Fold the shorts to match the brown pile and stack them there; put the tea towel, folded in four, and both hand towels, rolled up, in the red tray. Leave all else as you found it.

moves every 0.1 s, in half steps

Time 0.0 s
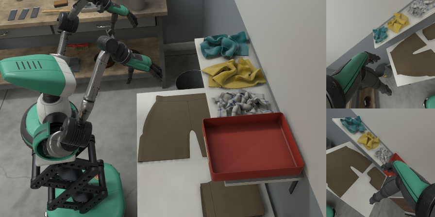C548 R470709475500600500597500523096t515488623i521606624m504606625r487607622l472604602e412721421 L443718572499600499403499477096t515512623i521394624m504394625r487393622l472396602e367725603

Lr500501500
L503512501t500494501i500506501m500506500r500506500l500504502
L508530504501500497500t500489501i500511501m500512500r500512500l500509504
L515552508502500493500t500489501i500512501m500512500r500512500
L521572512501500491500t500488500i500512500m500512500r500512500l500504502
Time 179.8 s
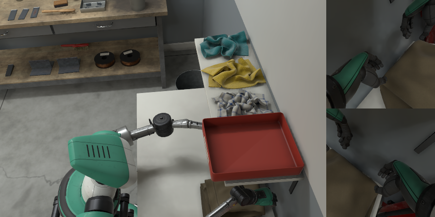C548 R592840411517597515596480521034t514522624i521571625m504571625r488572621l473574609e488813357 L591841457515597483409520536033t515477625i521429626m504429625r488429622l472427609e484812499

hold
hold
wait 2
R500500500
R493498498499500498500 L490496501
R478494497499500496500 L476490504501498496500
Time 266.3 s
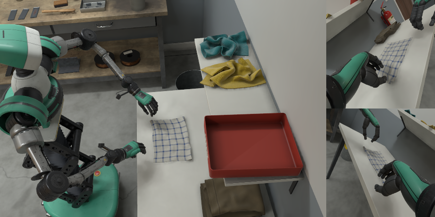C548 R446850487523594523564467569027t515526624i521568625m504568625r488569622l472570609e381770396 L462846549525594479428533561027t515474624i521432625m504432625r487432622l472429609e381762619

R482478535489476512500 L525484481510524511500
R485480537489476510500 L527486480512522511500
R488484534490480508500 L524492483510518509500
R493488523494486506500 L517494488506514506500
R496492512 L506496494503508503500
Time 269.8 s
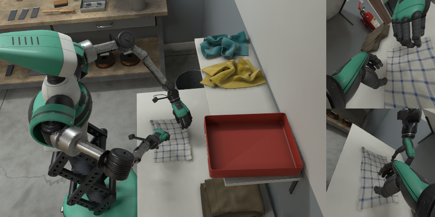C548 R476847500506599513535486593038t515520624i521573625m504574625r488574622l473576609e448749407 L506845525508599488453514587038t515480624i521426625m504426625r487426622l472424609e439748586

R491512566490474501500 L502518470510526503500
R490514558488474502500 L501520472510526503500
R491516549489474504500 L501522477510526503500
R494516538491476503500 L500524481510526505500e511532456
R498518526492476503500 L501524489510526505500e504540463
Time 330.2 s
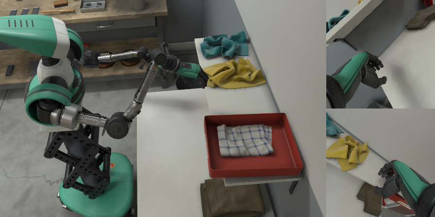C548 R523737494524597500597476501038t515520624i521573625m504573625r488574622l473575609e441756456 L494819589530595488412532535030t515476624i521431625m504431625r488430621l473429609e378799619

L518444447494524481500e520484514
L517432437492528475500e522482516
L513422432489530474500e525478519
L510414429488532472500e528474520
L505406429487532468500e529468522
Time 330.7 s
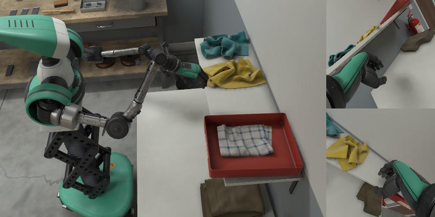C548 R523737494524597500597476501038t515520624i521573625m504573625r488574622l473575609e441756456 L498799571545584471434554552030t515476624i521431625m504431625r488430621l473429609e384794624

L502402430485530467500e529464522
L497398434483528468500e529462524
L493396441483524468500e527458525
L492398450482520470500e525456525
L490398459480516473500e524452526
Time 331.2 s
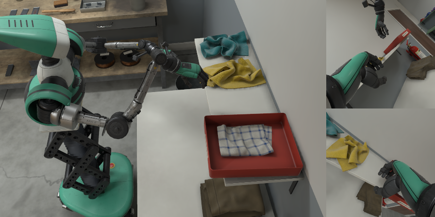C548 R523737494524597500597476501038t515520624i521573625m504573625r488574622l473575609e441756456 L498771555558563448465576554030t515476624i521431625m504431625r488430621l473429609e392783630

L492406471481510475500e519452525
L497412484482502479500e515450525
L503420497482496485500e512450523
L507430508484492489500e508450523
L513444521485486494500e501450523
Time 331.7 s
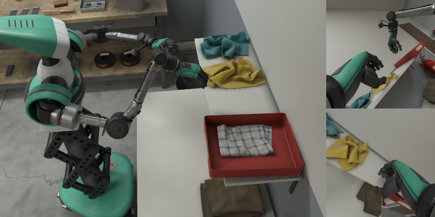C548 R523737494524597500597476501038t515520624i521573625m504573625r488574622l473575609e441756456 L499749553568545442477588541030t515476624i521431625m504431625r488430621l473429609e395769638

L519456532487480500500e497450522
L522468539491476505500
L522482547494472508500
L523492556498472511500e486458520
L521502561501472516500e483458518
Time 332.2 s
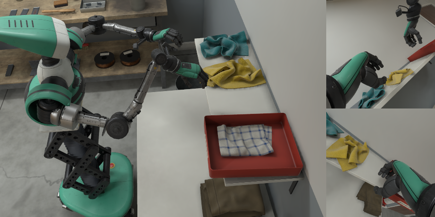C548 R523737494524597500597476501038t515520624i521573625m504573625r488574622l473575609e441756456 L505744567577547457462588528030t515476624i521431625m504431625r488430621l473429609e393756643

L515512563505472520500e480460517
L510520560505472521500e478466516
L505526559505474521500e479470513
L500526557506478523500e480476511
L496528550506482523500e484482508
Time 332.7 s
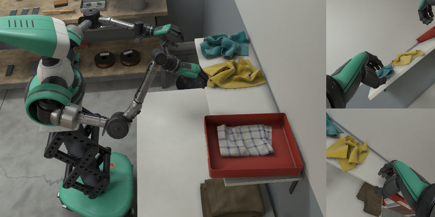C548 R523737494524597500597476501038t515520624i521573625m504573625r488574622l473575609e441756456 L507751584573564477439577520030t515476624i521431625m504431625r488430621l473429609e388748647

L493528542505484521500e484482508
L489526537505486520500
L489522529503490516500
L491518524503494514500
L493514517503496509500
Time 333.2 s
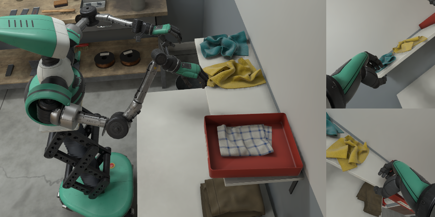C548 R523737495524597500597476501038t515520624i521573625m504573625r488574622l473575609e441756456 L504757593564575486426566516030t515476624i521431625m504431625r488430621l473429609e384744648

L495508510502496506500
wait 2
L500500500
hold
R502500506
R508506523
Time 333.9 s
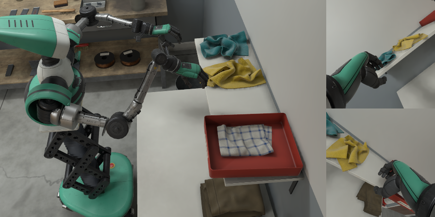C548 R523737495524597500597476501038t515520624i521573625m504573625r488574622l473575609e441756456 L504758593563576487425565515030t515476624i521431625m504431625r488430621l473429609e384744648

R513512546500498500500
R521520567499496498500
R525524580e506484532
R527528580499496498500e506480532
R525526574
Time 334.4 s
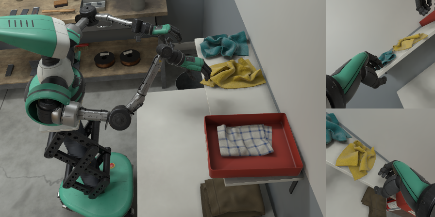C548 R529743512524597500597476503038t515520624i521573625m504573625r488574622l473575609e443753465 L504758594563576487425565515030t515476624i521431625m504431625r488430621l473429609e384744648

R523528568501496497500
R521530563
R521532556501498497500
R520532554
R519532551
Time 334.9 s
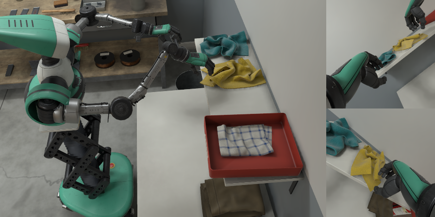C548 R534751529525597501597475505038t515520624i521573625m504573625r488574622l473575609e442751476 L504758593563576487425565515030t515476624i521431625m504431625r488430621l473429609e384744648

R517532545e498488526
R513532532e501486508
R508530516e501494497
R504524507e500500494
R503526501500498500500e499508492
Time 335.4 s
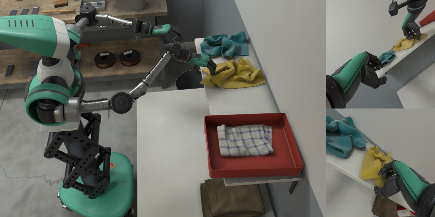C548 R537759537526597501596474505038t515520624i521573625m504573625r488574622l473575609e442749480 L504758594563576487425565515030t515476624i521431625m504431625r488430621l473429609e384744648

R500522500
R500520500
R500512500
R500510500
hold
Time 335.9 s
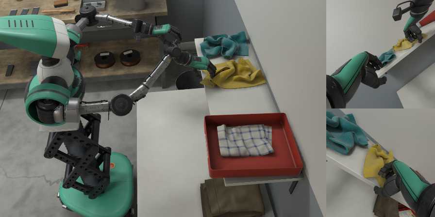C548 R538764537526597501596474506038t515520624i521573625m504573625r488574622l473575609e442751479 L503758593563576487425565515030t515476624i521431625m504431625r488430621l473429609e384744648

hold
hold
R497506499
R491506499
R487506498i500499501
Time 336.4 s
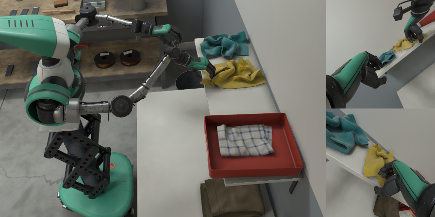C548 R536764537526596502596473506039t515520624i521576625m504573625r488574622l473575609e442752478 L503758593563576487425565515030t515476624i521431625m504431625r488430621l473429609e384744648

R483506499
R480504498i500496500
R480506498i500493499
R482506498
R483506499i500492499
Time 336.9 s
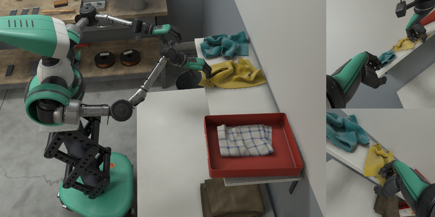C548 R532764536527596502596473506039t515520624i521576626m504573625r488574622l473575609e442755475 L503758593563576487425565515030t515476624i521431625m504431625r488430621l473429609e384744648

R485506499
R489506499i500492499
hold
R497506499
Ri500493498
hold
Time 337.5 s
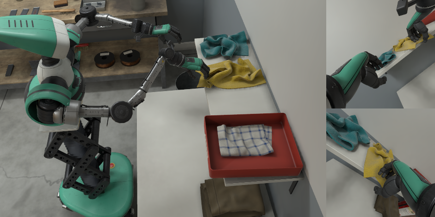C548 R530764536527596502596473506038t515520624i521573625m504573625r488574622l473575609e442756473 L503758593563576487425565515030t515476624i521431625m504431625r488430621l473429609e384744648

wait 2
Ri499495500
R499504498t500496500i499499500m500505500r500504500l500504500
R497492499i499500500m500506500
R495478497500502500500i500501500m500506501l500504500
R490474497501504496500i500502500
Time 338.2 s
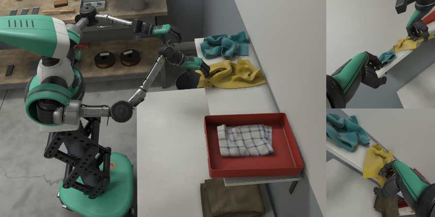C548 R529762536526596502596474506043t515517624i520572625m504578625r488577622l473579609e442756474 L504758593563576487425565515030t515476624i521431625m504431625r488430621l473429609e384744648

R484480495499506490500i500504500m499500500
R471490491499510484500m500499500
R462498488499512477500i500503500
R456502488500512475500m500499500
R458504487500512475500e490528465
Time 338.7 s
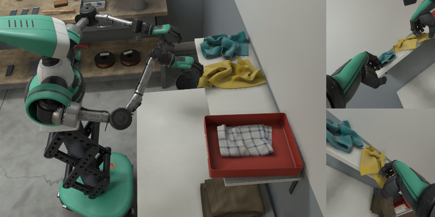C548 R522759533542591498591458497046t515516624i521577625m504578626r488577622l473580609e441762467 L503758593563576487425565515030t515476624i521431625m504431625r488430621l473429609e384744648

R463506489498514475500
R469508489496516476500
R471510491494516477500
R473514490494514477500
R475518489494514477500
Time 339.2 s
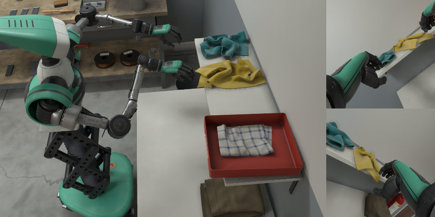C548 R514761530561578489577438487046t515516624i521577625m504578626r488577622l473580609e438768462 L504758594563576487425565515030t515476624i521431625m504431625r488430621l473429609e384744648

R479522488495516479500
R482522489495516479500
R482524491494514477500
R487522492494512481500
R492516494496508487500
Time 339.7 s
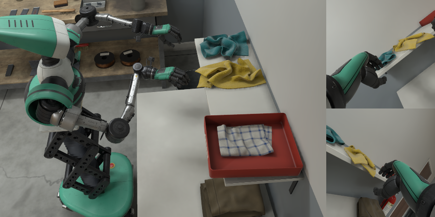C548 R510767527573564477561423481046t515516624i521577625m504578626r488577622l473580609e436773461 L504758593563576487425565515030t515476624i521431625m504431625r488430621l473429609e384744648

R495508497
R497502499499502498500
R500500500
hold
R502500499
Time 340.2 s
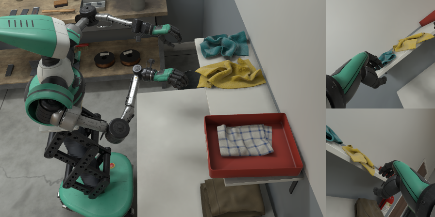C548 R510768526575561475558421481046t515516624i521577625m504578626r488577622l473580609e436774462 L504758593563576487425565515030t515476624i521431625m504431625r488430621l473429609e384744648

R508500499
R516500499499498498500e504492499
R525500500e506490498
R534500499499496498500e504492499
R536502500499496496500e503494501
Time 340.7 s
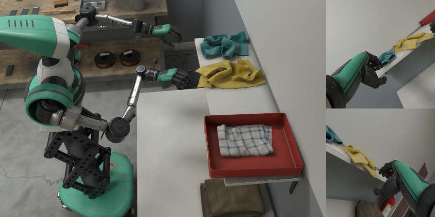C548 R515768526576560476558420482046t515516624i521577625m504578626r488577622l473580609e436772462 L504759593563576487425565515030t515476624i521431625m504431625r488430621l473429609e384744648

R535498499499496496500
R535500499
R537498496
R537498496
R535498497
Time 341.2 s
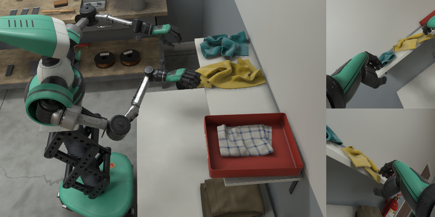C548 R525768526577559476557419483046t515516624i521577625m504578626r488577622l473580609e437770464 L503758593563576487425565515030t515476624i521431625m504431625r488430621l473429609e384744648

R528498497
R520496495
R509496497
hold
R500500500
hold
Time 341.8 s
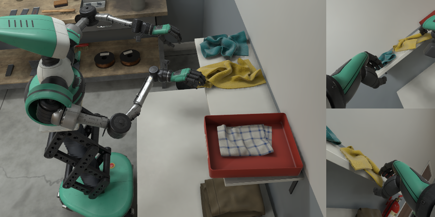C548 R530767525577559477557419483046t515516624i521577625m504578626r488577622l473580609e438769465 L504758593563576487425565515030t515476624i521431625m504431625r488430621l473429609e384744648

R500500500499500498500t500502501i500498501m500497500r500497500l500499500
R500500500497500492500t500504501i500496501m500495500r500495500l500497500
R500500500495500485500t500505500i500495500m500495500
R502500499496500482500t500505500i500494500m500495500r500495500l500496500
R502500499496500482500t500505500i500494500m500495500r500495500l500497500
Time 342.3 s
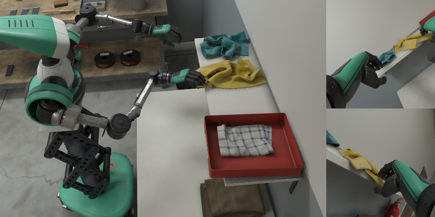C548 R530767525583550475548413485035t515521624i521571626m504571626r488571622l473576609e438770465 L504758593563576487425565515030t515476624i521431625m504431625r488430621l473429609e384744648

R502502499494500483500t500504500i500495500m500494500r500495500l500496500
R500502500494500483500t500504500i500494500m500494500r500495500l500496500
R500500500496498489500t500505500i500494500m500494500r500495500l500496500
R500498500i500494500m500494500r500495500l500496500e503494497
R499496498t500505500i500494500m500494500r500495500l500495500
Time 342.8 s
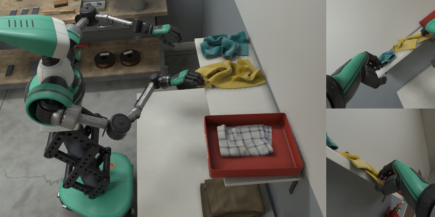C548 R531767525588541474539409489019t515528625i521562626m504562626r488563622l473570609e437770465 L504758593563576487425565515030t515476624i521431625m504431625r488430621l473429609e384744648

Rt500505500i500494500m500494500r500495500l500495500
Rt500505500i500494500m500494500r500495500l500495500
R500498500t500505500i500493500m500494500r500495500l500495500
R498496501t500505500i500493500m500494500r500495500l500495500
Rt500505500i500493499m500494500r500495500l500494500
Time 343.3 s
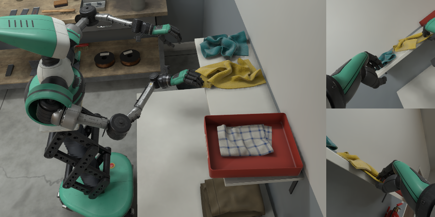C548 R531766525588541474539409489003t515535625i521554626m504553626r488556622l473562610e438770464 L504758593563576487425565515030t515476624i521431625m504431625r488430621l473429609e384744648

R500498500t500505500i500492498m500494500r500495500l500494500
R500498500t499506499m500494499r500495500l500494500
Rt499507499r500495500l500494500
R500498500t500507498r500495500l500492500
R500498500t501515495i499491496m501495497
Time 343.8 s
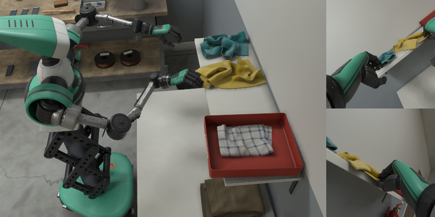C548 R531766525588541474539409489000t515536625i521551626m503549626r488548622l473552610e438770464 L504758593563576487425565515030t515476624i521431625m504431625r488430621l473429609e384744648

Rt502523491i499486494m501493496
Rt502524491m501492496
hold
hold
hold
R498496494501498502500 L499500492t500503500i500496500m500497500r500497500l500496500
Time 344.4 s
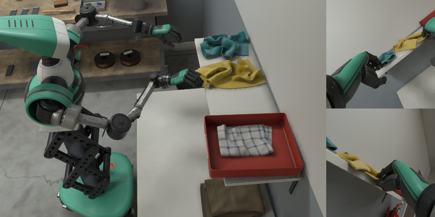C548 R531766525588541474539409489000t518539625i525551626m503546625r488547622l473549610e438770464 L503758593563576487425565515030t515476624i521431625m504431625r488430621l473429609e384744648

R498494488501494502500 L501502483499500498500t500508500i500492500m500492500r500492500l500492500
R498492482501490504500 L499504473498498494500
R499490477502488506500 L500506462500498494500
R498488475500486506500 L500506458500500494500
R498490475500486506500 L500508462498498494500
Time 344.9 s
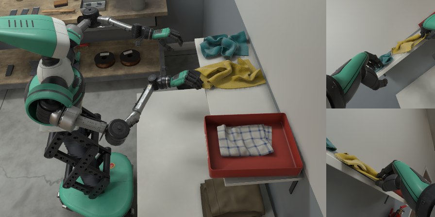C548 R530764521588544483544410492000t518539625i525551626m503546625r488547622l473549610e437769455 L504760586566574487428568514045t515483624i521423625m504423625r488422621l473421609e387747647

R500492475502486506500 L500508462497498492500e520508491
R500496475501486504500 L500508462497498492500e520510491
R500498475501486504500 L500506462499498492500
R500498475499486504500 L502510461500500494500
R500498475499486504500 L502508461498500494500
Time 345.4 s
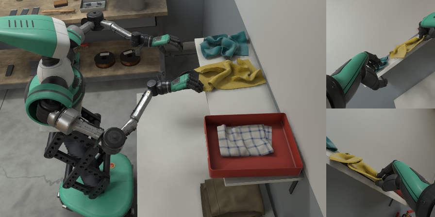C548 R530763515587548494548412497000t518539625i525551626m503546625r488547622l473549610e434768443 L504762576571569487432572513046t515484624i521423625m504423625r488422621l473421609e393750644

R500498475499486504500 L502508461498498494500
R500498475499486504500e486484458 L500508462499498492500
R501498472501486504500e484482459 L500508462499498492500
R501498472501486504500 L502510461497498492500
R499500473499486504500 L502510461498498494500
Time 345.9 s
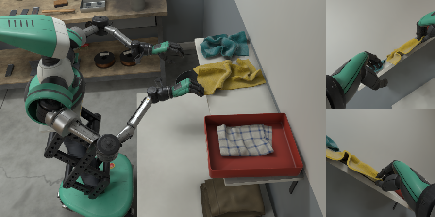C548 R530762508586551506551414504000t518539625i525551626m503546625r488547622l473549610e430764432 L505764565576564488437577510046t515484624i521423625m504423625r488422621l473421609e399756640

R500500475500486506500 L502510461500500494500
R502498474499486504500 L502508461499500492500
R501498472499486504500 L502510463497498492500
R501500472501486504500 L502510463498498494500
R501498478501488504500 L502508470501498496500
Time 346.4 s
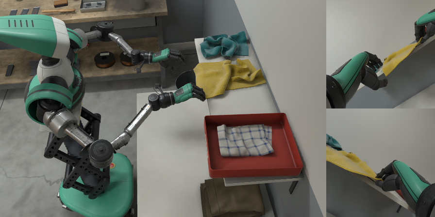C548 R531763502582555516554416511000t518539625i525551626m503546625r488547622l473549610e425761423 L506767555580559488441581509046t515484624i521423625m504423625r488422621l473421609e405763634

R499500484 L501506478501500496500
R499498492500496500500
R499500498500498500500 L499500498
hold
hold
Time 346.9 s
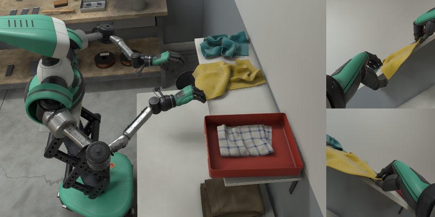C548 R531763500581556519554417513000t518539625i525551626m503546625r488547622l473549610e423760421 L506767552581558488443582509046t515484624i521423625m504423625r488422621l473421609e407764632

hold
hold
hold
hold
hold
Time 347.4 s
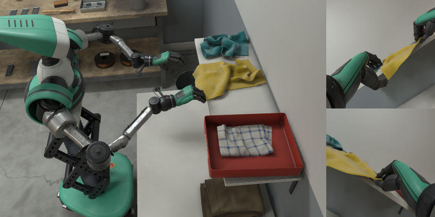C548 R531763500581556519554417513000t518539625i525551626m503546625r488547622l473549610e423760421 L506767552581558488443582509046t515484624i521423625m504423625r488422621l473421609e407764632

L502506499499498496500t500503500i500497500m500497500r500497500l500497500
L506512500497498491500t500508500i500491500m500492500r500491500l500491500e501510496
L511518501497500486500t500514500i500486500m500486500r500486500l500489500
L515522501498500482500t501512500i500488500m500488500r500488500l500491499
L519522500497498480500
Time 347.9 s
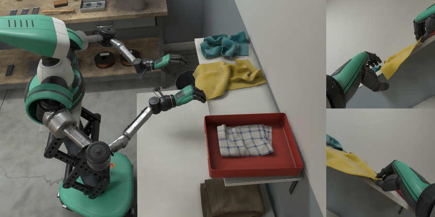C548 R531763500581556519554417513000t518539625i525551626m503546625r488547622l473549610e423760421 L509771553587548488453588507072t515497624i521409625m504409625r488408621l473409608e407768630

L521520499497498480500l500497499
L523516499497498480500
L523512499497498480500t500501500
L525506500497498480500
L529504499495498480500
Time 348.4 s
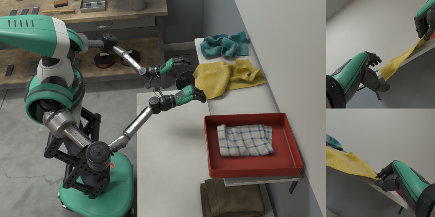C548 R531763500581556519554417513000t518539625i525551626m503546625r488547622l473549610e423760421 L516774552595530488470595504076t515499624i521408625m504408625r488407621l472406608e408776624

L532504495496498482500
L534504495499498484500
L534500495
L534498495
L530498496
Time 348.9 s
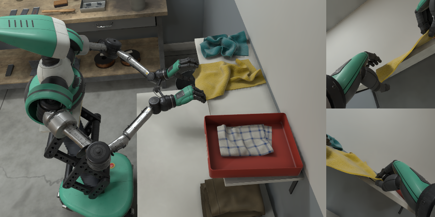C548 R531763500581556519554417513000t518539625i525551626m503546625r488547622l473549610e423760421 L525774551597521489479598503076t515499624i521408625m504408625r488407621l472406608e413778616

L522498497
L512498498
hold
hold
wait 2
L498498501t500495500i500504500m500503500r500503500l500502501
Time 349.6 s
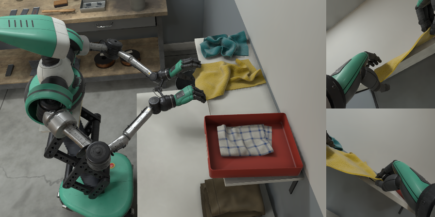C548 R531763500581556519554417513000t518539625i525551626m503546625r488547622l473549610e423760421 L528774551597521489479598503076t515499624i521408625m504408625r488407621l472406608e415778614

L497496499t500490500i500509500m500508500r500509500l500508502
L497492499t500486500i500513500m500512500r500512500l500511501
L497490499499500503500t500487500i500513500m500512500r500512500l500511501e503490508
L494490500499500504500t500488500i500512500m500512500r500512500l500511500
L490490501502500506500t500490500i500511500m500512500r500512500l500511500
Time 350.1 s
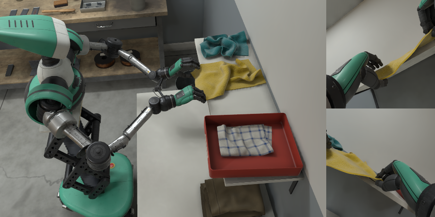C548 R531763500581556519554417513000t518539625i525551626m503546625r488547622l473549610e423761421 L528772551597523489477597503044t515483624i521424625m504423625r488422621l472420609e415776615

L487492500502500506500t500492500i500505500m500505500r500505500
L487490500499500504500t500498500i500504500m500505500r500505500
L487490500499500504500t500498500
L489490499501500504500m500502500r500506500l500505500
L489490499501500504500t500490498i500506499m500503499r500506500l500506500
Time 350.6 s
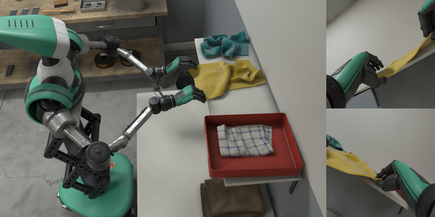C548 R531763500581556519554417513000t518539625i525551626m503546625r488547622l473549610e423761421 L524770551595528489472596504029t515476624i521432625m504431625r488433622l472431609e413775618

L489488499501500504500t500499500i500501500m500501500r500501500l500501500
L491488499499500504500t500494499i500504499m500503499r500503500l500503500
L494490500499500504500t500504501i500497500m500499500r500496500l500496500
L494494500502500506500
L496496499i500497501
